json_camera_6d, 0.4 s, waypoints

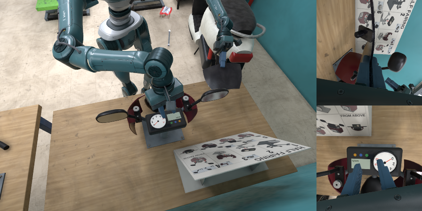R 35 23 547, 16 63 76, -89 43 -17, 30. L 310 -195 741, -10 99 -9, -1 -9 -100, 3. Base. Camera 786, 1 -48 -88
{"right": {"position": [0.035, 0.023, 0.547], "rotation": [0.431, 0.651, -0.624, -0.888, 0.428, -0.167], "gripper": 0.030}, "left": {"position": [0.310, -0.195, 0.741], "rotation": [0.995, 0.100, -0.017, -0.008, -0.087, -0.996], "gripper": 0.003}, "base": [0.000, 0.000, 0.000]}

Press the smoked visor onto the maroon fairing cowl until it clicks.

{"right": {"position": [-0.003, -0.007, 0.505], "rotation": [0.524, 0.390, -0.757, -0.670, 0.738, -0.083], "gripper": 0.030}, "left": {"position": [0.263, -0.227, 0.647], "rotation": [0.926, 0.158, -0.344, -0.272, -0.356, -0.894], "gripper": 0.000}, "base": [0.000, 0.000, 0.000]}
